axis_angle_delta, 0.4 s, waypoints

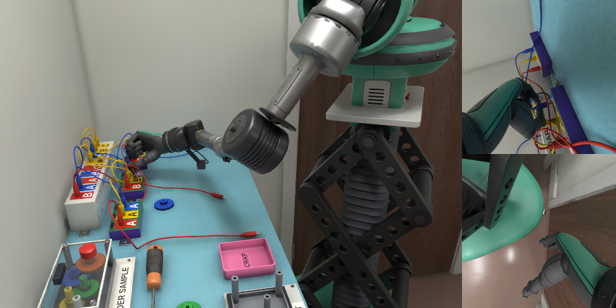R -21 -271 450, -68 -6 -73, 73 -6 -68, 96, tips 15 -12 123, 21 106 124, 4 106 125, -13 107 122, -28 104 102. L 577 234 856, 55 72 -42, -81 58 -6, 0, tips 17 -34 106, 19 -55 108, 7 -44 66, -10 -42 59, -22 -41 53. Base. Camera -103 953 1319, 40 -81 -42, -90 -43 -3

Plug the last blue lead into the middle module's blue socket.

right position: 0.0 0.0 0.0; thumb: 0.0 0.0 0.0; index: 0.0 0.0 0.0; middle: 0.0 0.0 0.0; ring: 0.0 0.0 0.0
left position: -0.2 0.1 -1.8; rotation: -0.43 0.90 -0.13 0.6; gripper: 0.0; thumb: 0.2 -1.8 -1.1; index: 0.4 1.9 -1.3; middle: 0.0 -0.1 -0.3; ring: 0.0 -0.1 -0.3; little: 0.0 -0.1 -0.2
base: 0.0 0.0 -0.1
